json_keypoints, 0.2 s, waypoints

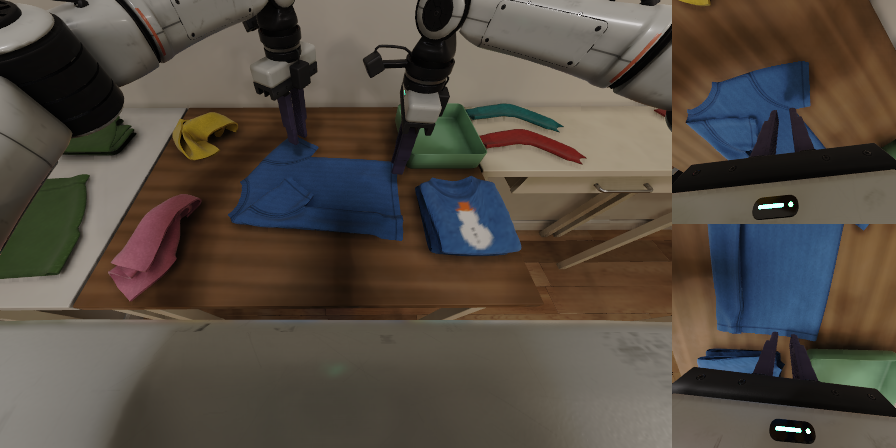R 514 -137 71, -2 0 -100, 99 -12 -2, 22. L 603 93 78, 0 0 -100, 82 -57 0, 22. Base. Head 0 58. Camera 138 0 424, 53 0 -85, 0 -100 0
{"right": {"points": [516.2, -137.9, 190.7, 493.2, -134.9, 71.1, 535.3, -139.9, 70.4]}, "left": {"points": [603.6, 93.7, 198.4, 620.2, 81.6, 78.4, 585.9, 105.2, 78.4]}, "base": [0.0, 0.0, 0.000], "head": [0.002, 1.018]}

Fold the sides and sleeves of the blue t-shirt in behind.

{"right": {"points": [515.9, -138.0, 189.5, 493.4, -135.0, 69.8, 535.5, -140.1, 69.3]}, "base": [55.3, 0.0, 0.000]}
